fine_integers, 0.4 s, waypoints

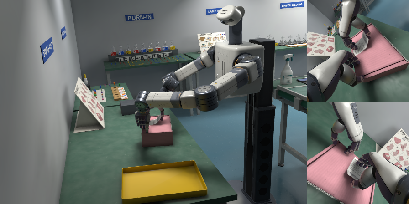R 532 -9 908, 0 0 -100, 100 -8 0, 56, tips 15 11 124, 21 82 125, 4 83 125, -13 82 122, -27 85 109. L 598 82 898, 1 0 -100, 7 100 0, 39, tips 15 -20 124, 21 -74 125, 4 -74 125, -13 -75 122, -27 -77 109. Base. Camera 815 1592 1544, -16 -94 -31, -98 19 -7
53184,-851,90830,23121,21239,-51,5612,1494,1124,12402,2109,8215,12545,437,8257,12546,-1284,8248,12203,-2738,8493,10905,59797,8246,89803,1114,31311,22,3926,1453,-1986,12381,2121,-7426,12500,362,-7399,12476,-1269,-7492,12209,-2746,-7715,10910,0,0,0

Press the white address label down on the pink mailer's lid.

52550,-776,90246,23364,20971,-55,5553,1472,1201,12385,2103,8158,12532,443,8198,12474,-1281,8269,12204,-2700,8482,10931,59791,8281,89358,1115,31343,-32,4130,1557,-1793,12490,2118,-7442,12503,338,-7471,12504,-1271,-7477,12206,-2752,-7699,10911,0,4,0
